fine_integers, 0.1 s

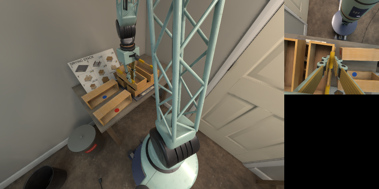R 516 -185 199, 0 0 -100, 1 100 0, 17. Base. Camera 36 157 690, 47 -45 -76, -69 -72 0
51600,-18468,19883,-159,-31382,-32,1694,0,0,0

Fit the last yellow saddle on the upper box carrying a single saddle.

51641,-18507,19853,-168,-31378,-46,1119,2,-2,3
